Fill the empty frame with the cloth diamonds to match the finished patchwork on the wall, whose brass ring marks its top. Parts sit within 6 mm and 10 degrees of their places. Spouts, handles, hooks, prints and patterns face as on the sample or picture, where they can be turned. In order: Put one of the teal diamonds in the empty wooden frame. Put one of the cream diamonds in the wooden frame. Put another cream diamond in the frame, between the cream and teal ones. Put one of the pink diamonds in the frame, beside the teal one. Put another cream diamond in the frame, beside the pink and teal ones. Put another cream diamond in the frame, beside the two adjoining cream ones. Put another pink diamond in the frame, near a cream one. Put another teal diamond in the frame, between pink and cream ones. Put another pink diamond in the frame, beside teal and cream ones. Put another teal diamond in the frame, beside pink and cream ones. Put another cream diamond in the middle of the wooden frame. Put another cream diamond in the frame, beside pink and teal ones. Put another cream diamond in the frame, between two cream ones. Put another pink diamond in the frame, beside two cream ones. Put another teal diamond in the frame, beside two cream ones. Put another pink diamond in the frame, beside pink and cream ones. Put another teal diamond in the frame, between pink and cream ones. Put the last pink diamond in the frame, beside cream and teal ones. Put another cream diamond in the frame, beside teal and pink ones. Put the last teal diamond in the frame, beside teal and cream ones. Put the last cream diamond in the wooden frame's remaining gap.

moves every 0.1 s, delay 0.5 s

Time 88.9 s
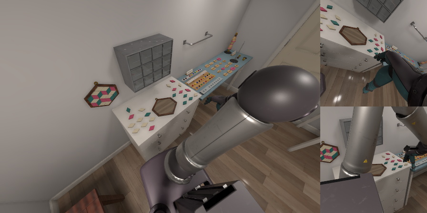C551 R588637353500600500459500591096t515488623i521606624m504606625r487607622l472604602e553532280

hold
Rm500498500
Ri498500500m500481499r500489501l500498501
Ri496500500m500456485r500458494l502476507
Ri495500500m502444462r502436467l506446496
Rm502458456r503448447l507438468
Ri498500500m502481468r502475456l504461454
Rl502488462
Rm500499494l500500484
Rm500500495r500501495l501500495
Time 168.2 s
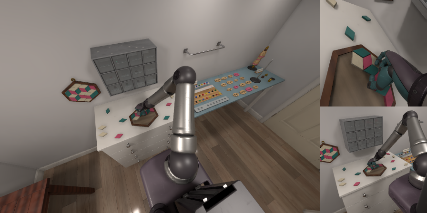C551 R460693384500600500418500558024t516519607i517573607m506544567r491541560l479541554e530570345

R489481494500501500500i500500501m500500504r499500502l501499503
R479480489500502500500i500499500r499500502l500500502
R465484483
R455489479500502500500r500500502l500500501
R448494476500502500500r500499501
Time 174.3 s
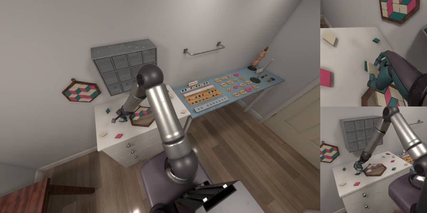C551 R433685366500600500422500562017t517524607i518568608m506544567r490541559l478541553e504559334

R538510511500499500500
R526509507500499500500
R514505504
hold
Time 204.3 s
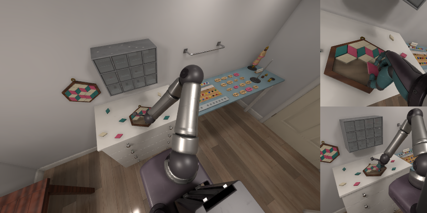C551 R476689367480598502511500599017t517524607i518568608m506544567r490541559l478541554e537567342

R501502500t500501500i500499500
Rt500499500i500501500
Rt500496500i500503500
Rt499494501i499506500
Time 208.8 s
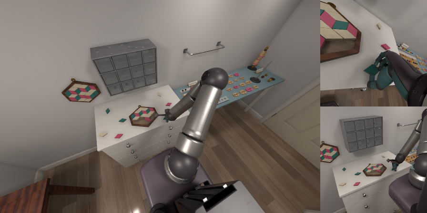C551 R517696374500600500499500600018t517523606i517568608m506544573r490540565l479539559e558566335

R488481502500485500500
R484483503500482500500i501496499m500500498r500501499
R480486504500480500500
R478487504500479500500
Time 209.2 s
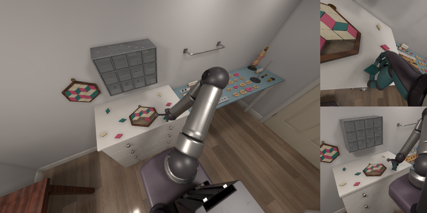C551 R517693374500600500497500600017t517524607i517568608m506544569r490540561l479539556e557563332

R477490503500479500500r499501499l500501499
R476493504500479500500
R476496504500479500500
R476498504500479501500
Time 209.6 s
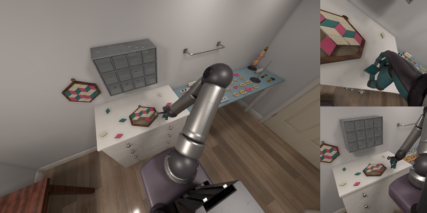C551 R512687376500600500477500597017t517524607i517569608m506544567r490541560l479540554e556557329

R476499504500479501500
R476500504500479501500
R478503504500479500500
R480508504501480500500
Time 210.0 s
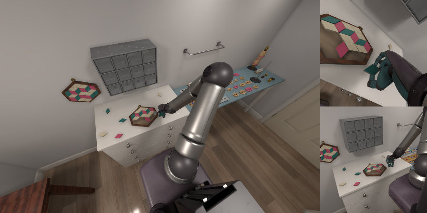C551 R504685377501600500453501588017t517524607i517569608m506544566r490541559l478541554e555557329

R484510503501483500500
R489509501500487501500
R493506500500491501500
hold
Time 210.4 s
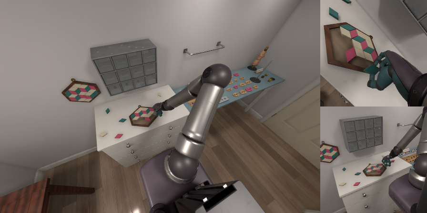C551 R495685379500600500432501573017t517524607i517569608m506544566r490541559l478541553e556560331

hold
hold
hold
R500503499
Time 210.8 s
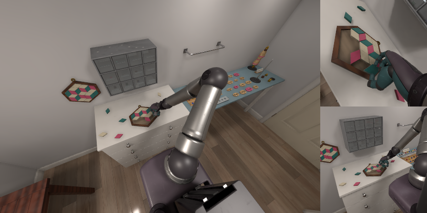C551 R491688380500600500420500560017t517524607i517569608m506544566r490541559l478541553e558566335

R500506499500499500500
R499509500
R498508502
R497506501
R498503501t500502500i500497499
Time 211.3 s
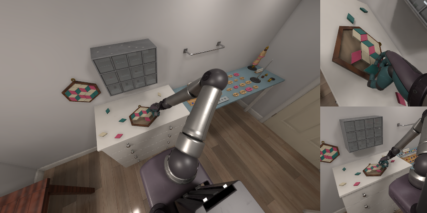C551 R490689380500600500419500559017t517524607i517569608m506544566r490541559l478541553e559567335

R499502500t500501500i500499500
Rt500499500i500501500
R500501499t500496500i500504500
Rt500494501i500506500
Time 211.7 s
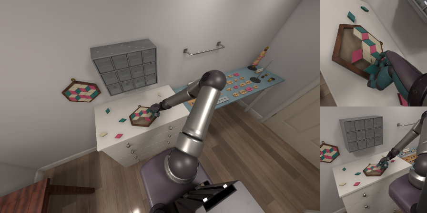C551 R490692380500600500419500558017t517524607i517569608m506544566r490541559l478541553e559570337

Rt499496500
hold
Ri499502500
hold
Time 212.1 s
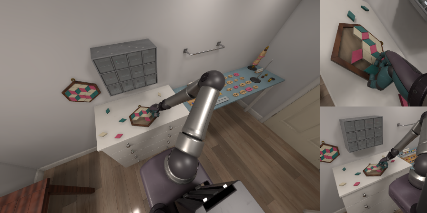C551 R490693381500600500419500558019t517523607i517570608m506544566r490541559l478541553e558571338

hold
hold
R500500499i500501501
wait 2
R500494500t500498500i499504501m500500504r500500502l500500502
R502487501m500500506
R509481508i499503500m500500506l501498503
R517480515500499499500i500500499m500500504r500500502l501498503
R527484524i500499499r500500502
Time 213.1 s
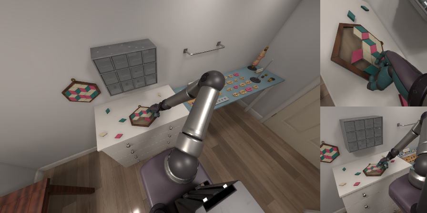C551 R490693381500600500419500558025t516519607i517574608m506544566r490541559l478541553e558571338

R534489531500498500500r500500502l500499502
R540494537i500499500m500500501r500500502l500500502e522512496
R543498540500498500500r500500502
R544505541500498500500
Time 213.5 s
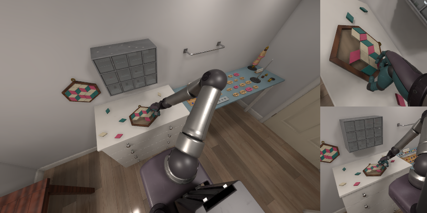C551 R492688383500600500419500558029t516517607i516578608m506544573r490541562l479540557e560567335

R544512541500498500500r500499501
R540515537r500499501
R535514532501498500500
R525511523
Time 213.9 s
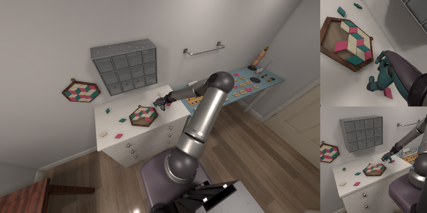C551 R505685395500600500417500556028t516517607i516577608m506544574r490541564l478539559e566570333

R517508515
R508505507
hold
hold
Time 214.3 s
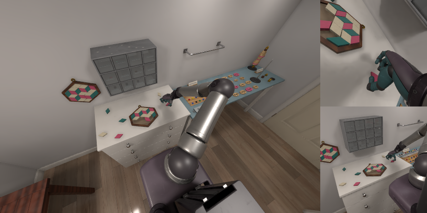C551 R519690409500600500416500554028t516517607i516577608m506544574r490540566l478539559e572581335

hold
hold
hold
R500498499
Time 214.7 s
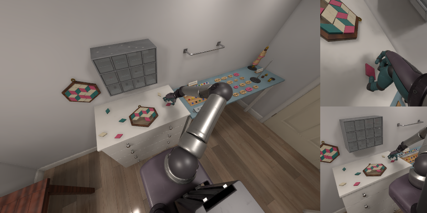C551 R523692413500600500416500554028t516517607i516577608m506544574r490540566l478539559e573585337

R499498499
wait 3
R501504498500501500500
R502508497500503500500t500502500i500498500
R502511497t500503499i500498499m500500499
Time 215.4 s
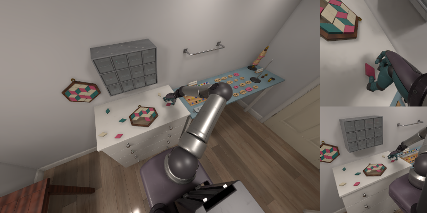C551 R523692413500600500416500554028t516517607i516577608m506544574r490540566l478539559e573585337

R501509498t501505500i501495500m499500500
R500506499t501507500m499500500
R499503499t500502500i500498500m500500499r500500499l501500499
Rt500501500i500496500m501500500r500500501l501500500
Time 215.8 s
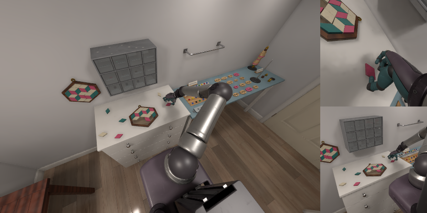C551 R524693413500600500416500555028t516517607i516576608m506544574r490540566l478539559e573586337

Rt501506500i500495500
Rt501503500m500500501r500500501l500500501
R500499499t501500500i500499500
Rt500500499i501497499m500500499r500500499l500500499
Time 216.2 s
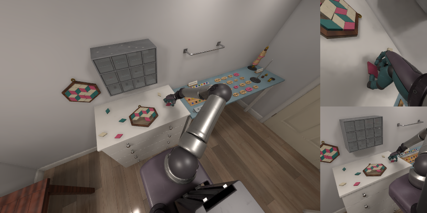C551 R524696413500600500417500556019t517524607i517572608m505544574r490540565l479539559e573588337

Rt500501499m500500497r500500497l500500497
Rt500503499i501496499
R499496499m500500497r500500497l501500497
R499489498500502500500m500500497r500500497l501501498
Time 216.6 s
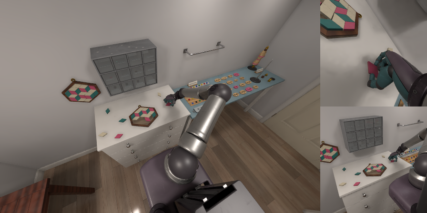C551 R524696413500600500417500556017t517524607i517569608m506544574r490540566l479539560e573588337

R494483495500505500500m500500497l501501498
R488479490500510500500m500500497r500501498l500501498
R478481482500515500500
R469483475500519500500
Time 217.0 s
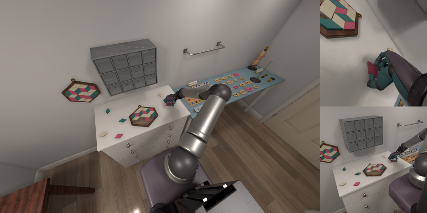C551 R524696413500600500417500556017t517524607i518568608m506544571r490540563l479539557e573588337

R461486470500521500500m500500499r500501498l500500499
R457487467500521500500
R456490465500521500500
R456493464500521500500
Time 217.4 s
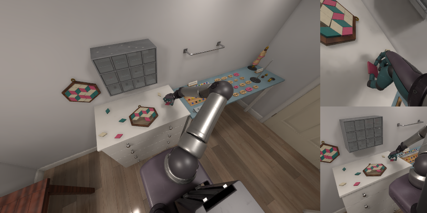C551 R520690410500600500423500564017t517524607i518568608m506544567r490541561l479540554e570579335

R456496464500522499500
R456497465500522499500
R456498465500522499500e429481495
R456499464500521500500e433486492
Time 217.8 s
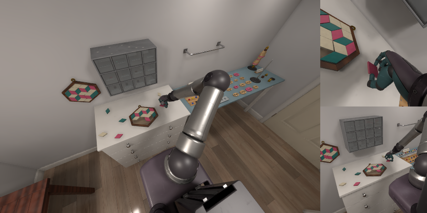C551 R506686399500600500442500581017t517524607i518568608m506544567r490542559l478540553e556565334

R457500464500521500500e435491490
R456501465500521500500e436494488
R458504467500521500500e442500489
R462508469500520499500e450506493
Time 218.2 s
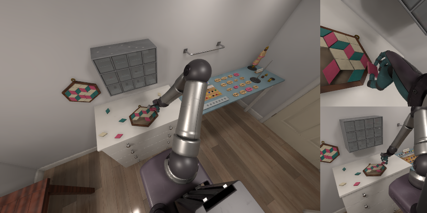C551 R491685387500600500465500594017t517524607i518568608m506544567r490542559l478540553e533555334

R471510475500518499500
R480509482499514500500
R488506489499510500500
hold
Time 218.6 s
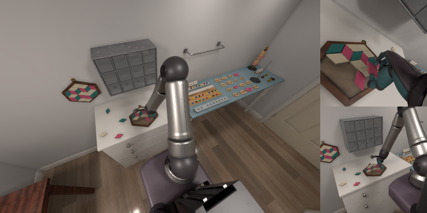C551 R475685376499600500490500600017t517524607i518568608m506544567r490542559l478540553e511553330

hold
R501500499
hold
hold
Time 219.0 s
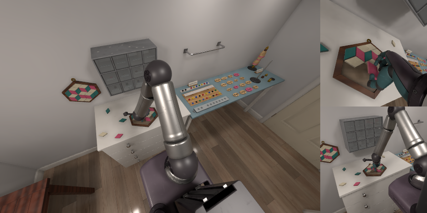C551 R467688369500600500509500600017t517524607i518568608m506544567r490542559l478540553e501556330

hold
hold
R503500500
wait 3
R501499500
hold
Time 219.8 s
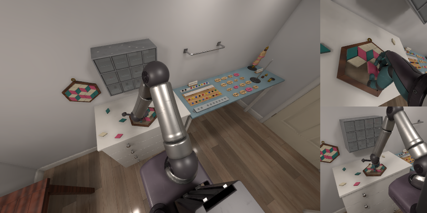C551 R466689368500600499510500599017t517524607i518568608m506544567r490542559l478540553e500556330

hold
R501503499
R502506500
R502508502
R502508504
R502506504
R501504502t500502499
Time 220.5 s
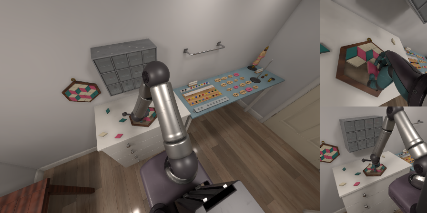C551 R466689368500600499510501599017t517524607i518568608m506544567r490542559l478540553e500556330

R501502501t500501500i500499500
Rt500499500i500501500
R501501500t500496500i500503500
Rt499494500i499506500
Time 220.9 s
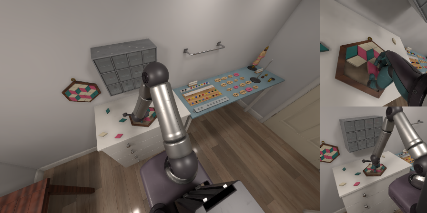C551 R467692369500600499510501599017t517524607i518568608m506544567r490542559l478540553e499559332

Rt499496500m500500502r500500501l500500501
Ri499505500
hold
R501499499t500498500i499505500m500500502r500500502l500500502
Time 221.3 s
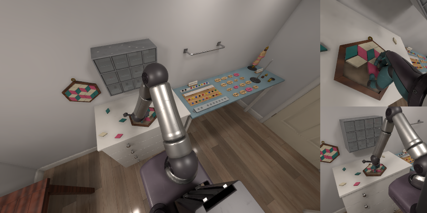C551 R467693370500600499510501599017t517524607i518569608m506544567r490542559l478540553e499559332

R500493499500501500500m500500503r500498503
R498486499i499504500m500500504r500499505
R490481498i500501500m500500504r500499503l500500502
R480480498500502501500i500498500r500500502
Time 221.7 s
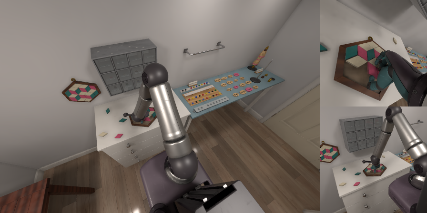C551 R467693370500600500510500599025t516519607i517574607m506544568r490542560l478540554e499559332

R467485497r500500502
R457491497500503500500m500500501l500500501
R451496496l501499502
R447499495500503500500
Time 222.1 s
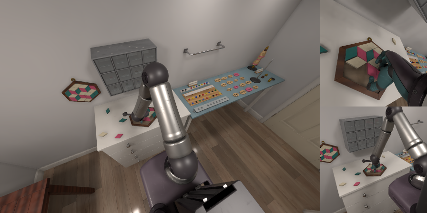C551 R466689370500600500511500599029t516517607i516579607m506543572r490540564l478540556e499557330

R445504495500503500500
R446510495
R450514495500502500500
R458514496501502500500
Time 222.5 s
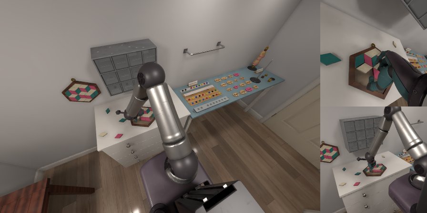C551 R452685369500600500514500599028t516517607i516576608m506543574r490540566l478540558e493557328

R469511497501502501500
R480507498
R490504499500501501500
hold
